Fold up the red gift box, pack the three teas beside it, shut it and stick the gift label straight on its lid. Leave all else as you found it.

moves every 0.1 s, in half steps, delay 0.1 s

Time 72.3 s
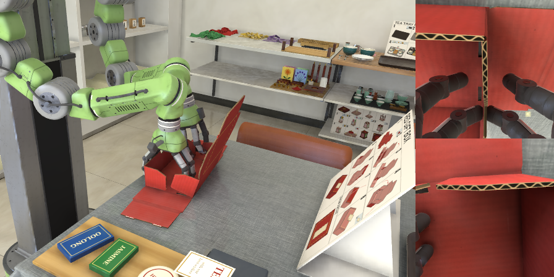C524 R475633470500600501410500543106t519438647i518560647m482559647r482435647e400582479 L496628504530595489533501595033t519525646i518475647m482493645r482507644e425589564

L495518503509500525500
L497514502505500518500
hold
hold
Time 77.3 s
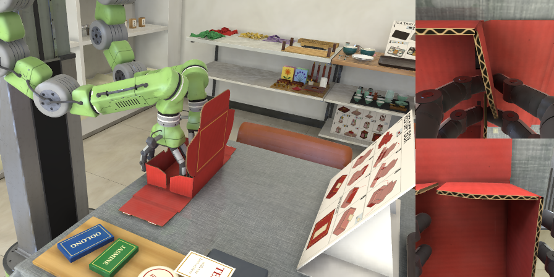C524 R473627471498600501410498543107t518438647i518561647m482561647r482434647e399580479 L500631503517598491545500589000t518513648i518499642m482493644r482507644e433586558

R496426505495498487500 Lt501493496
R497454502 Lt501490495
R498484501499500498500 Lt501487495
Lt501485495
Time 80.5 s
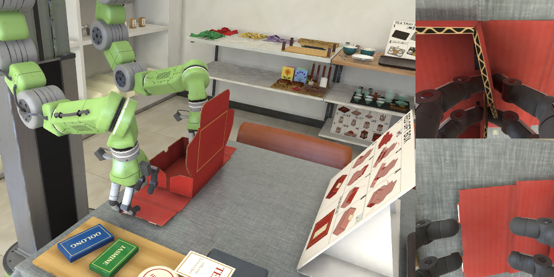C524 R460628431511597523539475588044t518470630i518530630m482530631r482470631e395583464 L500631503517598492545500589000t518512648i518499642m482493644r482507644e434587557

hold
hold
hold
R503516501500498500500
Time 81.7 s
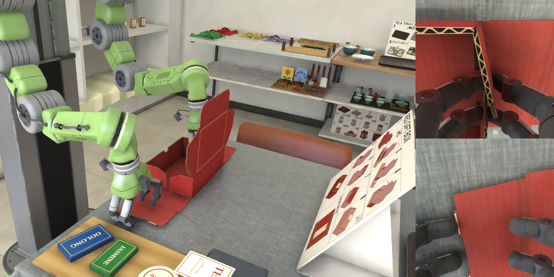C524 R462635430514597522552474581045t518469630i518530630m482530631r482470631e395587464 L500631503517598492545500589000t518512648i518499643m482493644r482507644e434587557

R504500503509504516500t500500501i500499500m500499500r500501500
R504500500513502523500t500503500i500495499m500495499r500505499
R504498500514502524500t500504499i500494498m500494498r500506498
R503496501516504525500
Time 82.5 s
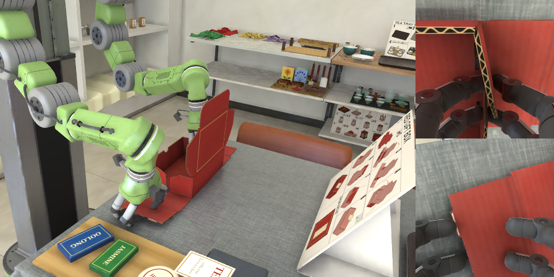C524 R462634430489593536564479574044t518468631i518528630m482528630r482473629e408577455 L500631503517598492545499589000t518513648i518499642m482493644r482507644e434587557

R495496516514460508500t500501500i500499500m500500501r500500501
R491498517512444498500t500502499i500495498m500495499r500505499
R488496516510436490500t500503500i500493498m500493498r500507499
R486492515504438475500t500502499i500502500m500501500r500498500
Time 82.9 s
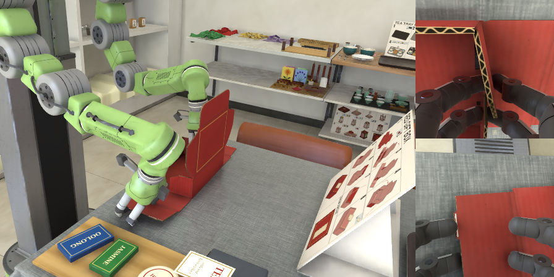C524 R460633432474588539545475586044t518468631i518528630m482529631r482472630e415567452 L500631503517598492545499589000t518512648i518499643m482493644r482507644e434587557

R486490512498446460500r500496501
R494490510491466448500r500495501
R504490507487492445500i500502501
R524484510488536458500
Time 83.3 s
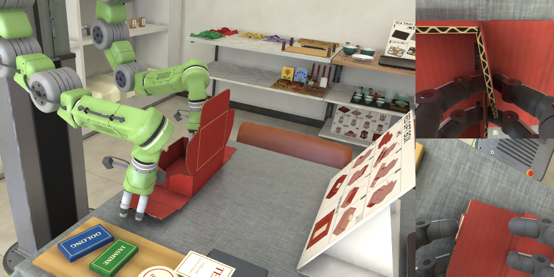C524 R458632434484594529505471596044t518470630i518529630m482529630r482468631e405571460 L500631503517598492545500589000t518512648i518499643m482494644r482507644e434587557

R539480512493570476500r500501499
R536472512499564494500r500502499
R524466514503540505500
R515450523502518503500
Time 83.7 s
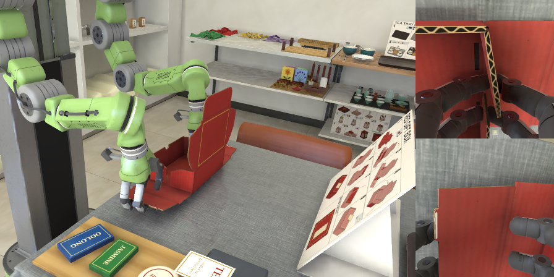C524 R465628436512597523532474591044t518470630i518530631m482530631r482469631e396580466 L500631503517598492545500589000t518512648i518499642m482494644r482507644e434587557

R511440535500508496500r500502500
R514434549497504490500
R519438558496502489500
R524448567496502489500
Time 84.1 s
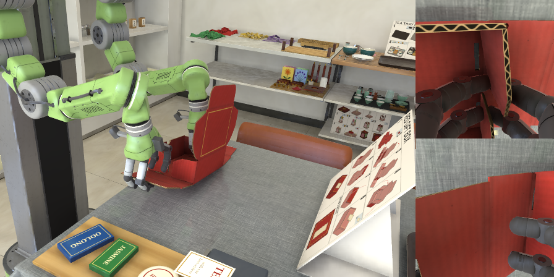C524 R468616443516596521540474588044t518470630i518530631m482530631r482470631e395578468 L501631503517598492545500589000t518512648i518499642m482494643r482508644e434587557

R527462577497502490500
R533476583r500503499
R538488584r500503499
R535506574502500499500
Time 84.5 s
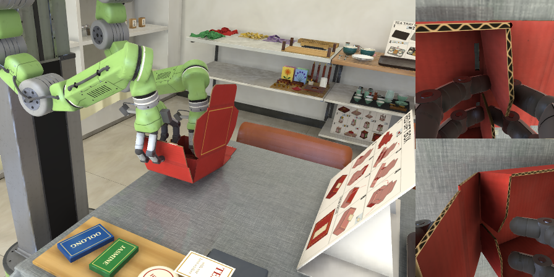C524 R473607458523596517540475588044t518470630i518530631m482530631r482469631e394578473 L500631503517598492545500589000t518512648i518499642m482494643r482508644e434587557

R530518561t501501501
R521528546r500499500
R517538539 L496524500t501499498
R515540531t500508499r500503500 Lt502499496
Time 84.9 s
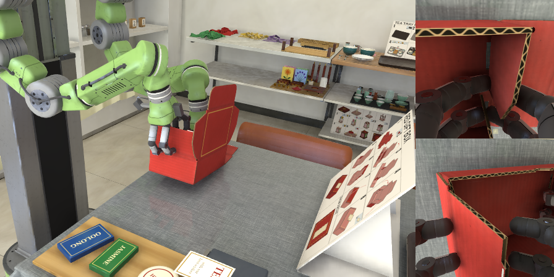C524 R479609470523596516541475588050t519464632i518530631m482530631r482467630e397580476 L501631503517598492545500589000t517512648i518499642m482495643r482508644e434587557

R513534527t500512498r500507500 Lt503494494
R504506511t500515498r500510500 Lt502485491i500511492
R493476488t499517496r500512499 Lt501474489i500510492
R480466456t499517496r500512499 Lt501471489i500511492
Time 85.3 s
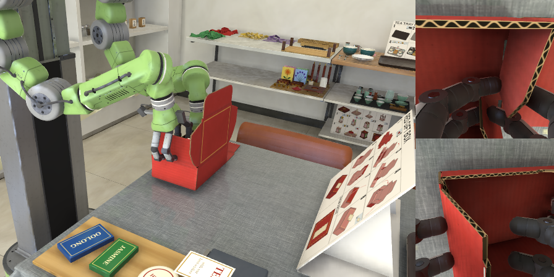C524 R480613472523596516540475588053t519462633i518530631m482530631r482464631e396582477 L501631504518598493545499590000t519522647i518508637m482495643r482509644e434587557

R469470428t499512496
R461488414r500499500
R463502418t500501499r500496500
R474506446t500498500
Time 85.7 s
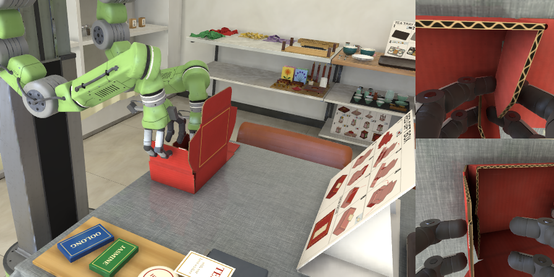C524 R475608461524596518540474588036t518479629i518530631m482530631r482475630e395580474 L501631504517598492545499589000t520517647i518504639m482494644r482508644e434587557

Rt500494501r500497500
Rt500493502
R500500500t500494502
hold
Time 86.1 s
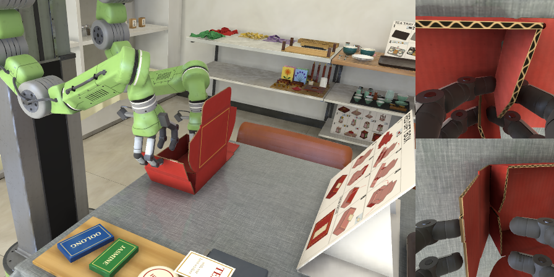C524 R472609454523596518540474588041t518474630i518530631m482530631r482470630e393579473 L501631504517598493545499589000t520517647i518504639m482494644r482508644e434587557

hold
R499500498
R498500497
hold
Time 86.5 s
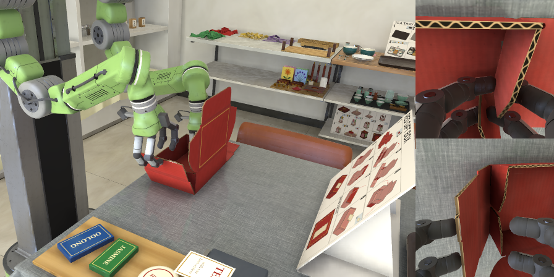C524 R472609454523596518540474588044t518470631i518530631m482530631r482470630e393579473 L501631504517598493545499589000t520517647i518504639m482494644r482508644e434587557

hold
hold
R492482482486468499500
R485464465472434500500
R484466459469408499500
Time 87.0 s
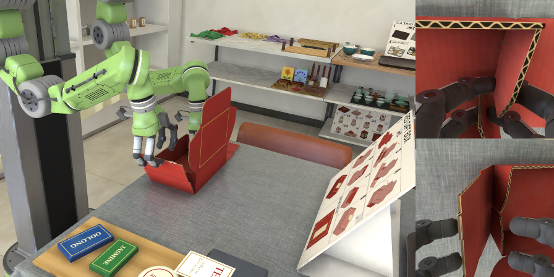C524 R471608452522596516533477592044t518470631i518530631m482530631r482470630e393578472 L501631504517598493545499589000t520517647i518504639m482494644r482508644e434587557

R488482458474396499500
R492494461478390498500
R494498464480388497500
R494502464482386496500
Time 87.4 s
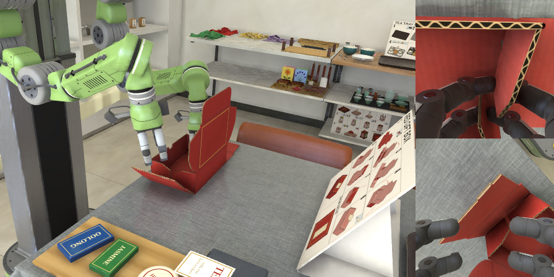C524 R468603444515598511472494596044t518470631i518530631m482530631r482470630e396569470 L501631504517598493545499589000t520517647i518504639m482494644r482508644e434587557

R492504465485388494500
R491506468487388493500
R490508469488388491500
R488512470490386490500e500496491
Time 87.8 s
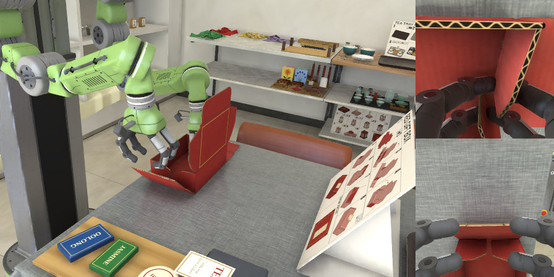C524 R467604436510599510407505536044t518470631i518530631m482530631r482470630e397562468 L501631504517598493545499589000t520517647i518504639m482494644r482508644e434587557

R486514471492388491500e499500489
R485522474493388488500e499508489
R485530477493390483500e492510493
R482552485496402477500e476528502 Le499504503
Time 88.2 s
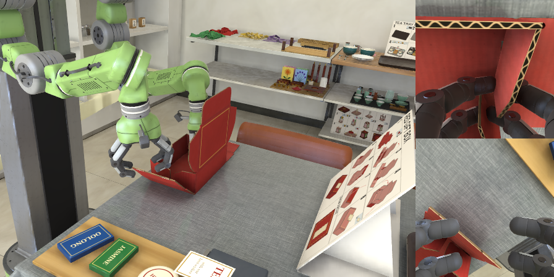C524 R464607430509599512411513457044t518470631i518530631m482530631r482470630e397562466 L501631504517598493545499589000t520517647i518504639m482494644r482508644e434587557

R484568495499420470500
R492570511500448475500
R506550527499474482500
R518520548502490492500r500496502
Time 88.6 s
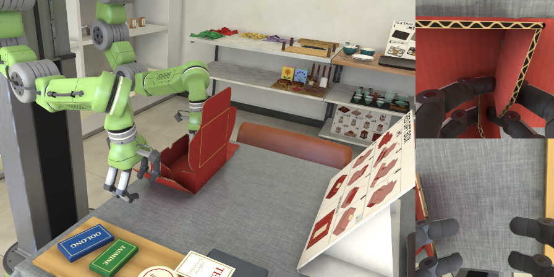C524 R462619429518597517453524415044t518470631i518530631m482530631r482474629e392568467 L501631503517598493545499589000t520517647i518504639m482494644r482508644e434587557

R525494564501498497500r500492505
R532474560495502496500r500497501
R531480559496502493500r500499500
R531490556495502491500
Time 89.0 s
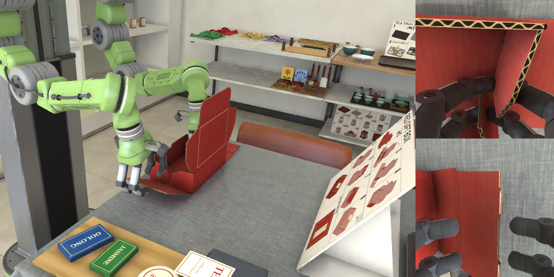C524 R466619440522596518458526413044t518470631i518530631m482530631r482470631e390570471 L501631503517598492545499589000t520517647i518504639m482494644r482508644e434587557

R532502558498502492500
R534512557500502491500i500496500m500495500
R533512550500502491500
R531512542495504491500i500497500
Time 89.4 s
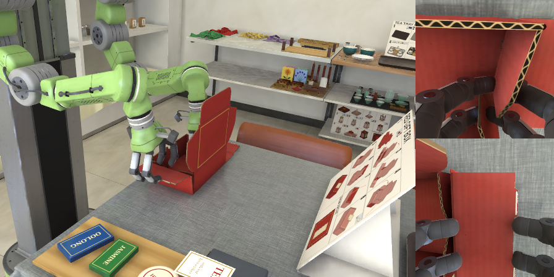C524 R472618449527595514458525413046t518470631i518532631m482533630r482470631e388572475 L501631503517598493545499589000t520517647i518504639m482494644r482508644e434587557

R530514541493504492500m500495500
R531514547493502492500i500492498m500490499
R534512552492502491500i500489497m500485498r500495504
R534510552489504488500i500484495m500479497r500491507
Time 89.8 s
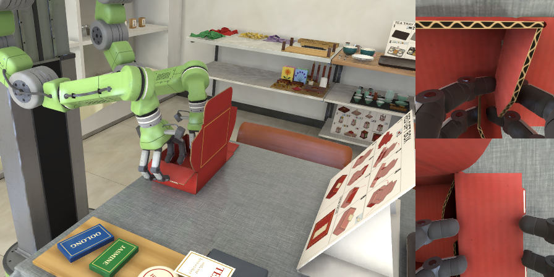C524 R478620456533594508457523413054t518470631i518540634m482544633r482477625e387575477 L501631504518598493545498589000t520518647i518504639m482494644r482509644e434587557

R532512549485504486500i500480494m500474495r500488509
R529518539480504486500i500477492m500469494r500484511
R523524524476504486500i500484495m500464492r500482511
R521522509472506486500i500500502m500467489r500490505
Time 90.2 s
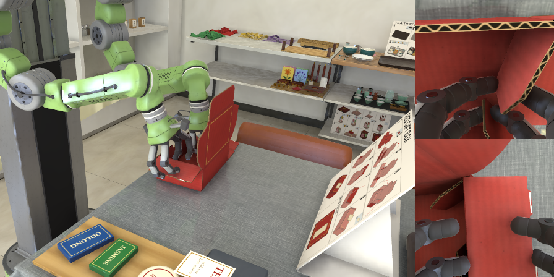C524 R483621463541591498458517411040t518470631i518527628m482544634r482472630e384577480 L501631504518598494544498590000t521519647i518505639m482497643r482513646e434587557

R516512500472504486500i500505504m500479490r500496501
R512510498473502485500i500506503r500501499
R511508496477502488500m500492495r500503498
R508504498486502492500m500495496r500505498
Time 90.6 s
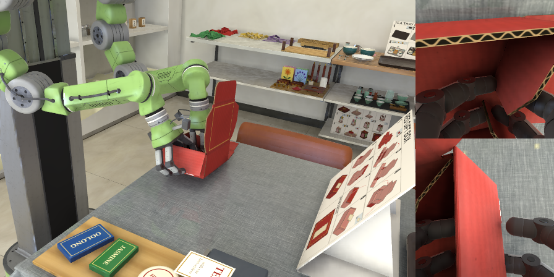C524 R487624463549585481457504410041t518470631i518527630m482519627r482462634e380581482 L501630504518598492544499590000t521517647i518504639m482498642r482514646e434587557

Rm500497497r500506499
Ri500501500m500498497r500507499
R504500500496500500500m500498498r500506499
Rm500499498r500506499
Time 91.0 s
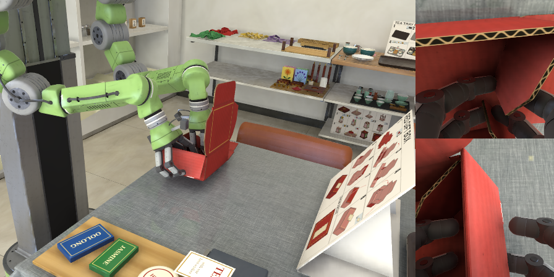C524 R487625463552582477456502410043t518470631i518529631m482522628r482466632e379581482 L501630504518598492544499590000t521517647i518504639m482497643r482514646e434587557

Rt500499500m500499499r500505499
Rm500499499r500504499
Rr500503499
Rm500498499r500502499
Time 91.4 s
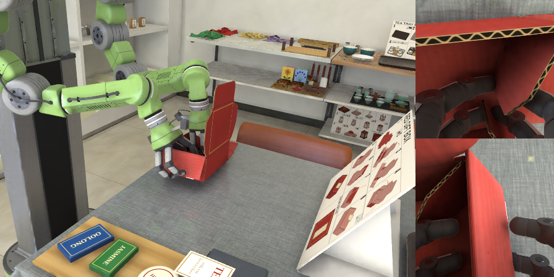C524 R487625463552582476457501410044t518470631i518530631m482527629r482471631e379581482 L501630504518598492544499590000t521517647i518503639m482497643r482514646e434587557

hold
Ri500493504
Ri500496504
Ri500498504
Ri500501504
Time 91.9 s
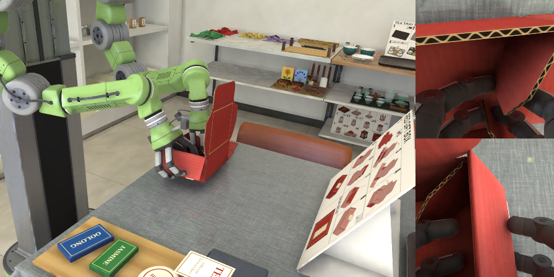C524 R487625463552582476457501410041t518470631i518527634m482530630r482472630e378581482 L501631504518598493544499590000t521516647i518503639m482497643r482514646e434587557

Ri500501504
Ri500501504m500495498
Ri500502504
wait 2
Ri500509503
hold
Ri500509503
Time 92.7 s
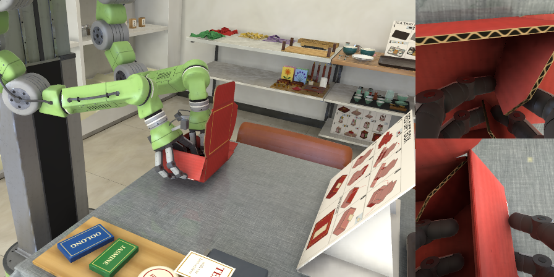C524 R487625463552582476457501410046t518470631i518532642m482530630r482472630e378581482 L501631504518598492544499590000t521516647i518503639m482497643r482514646e434587557

Ri500507502
R503500496501500502500i500507502
R503504496506498506500i500507502
R500508496511498508500
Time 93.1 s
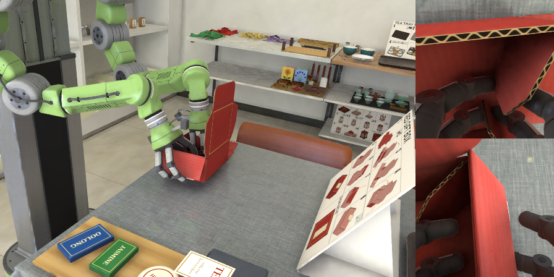C524 R487625463552582476457501410057t518470631i518543645m482530630r482472630e379581482 L501631504518598492544499590000t521516647i518503639m482497643r482514646e434587557

R499510494517498509500
R498512492518500508500
R496514493517500506500
R493516492516500505500
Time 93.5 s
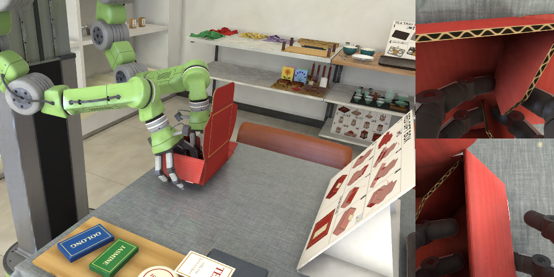C524 R487628462547587486458508410062t518470631i518547646m482528630r482472630e381581481 L501631504517598493544499590000t521516647i518503639m482497643r482513646e434587557

R492516491515500506500
R493514488512498505500
R492510486511498503500
R492506486510500501500m500498499
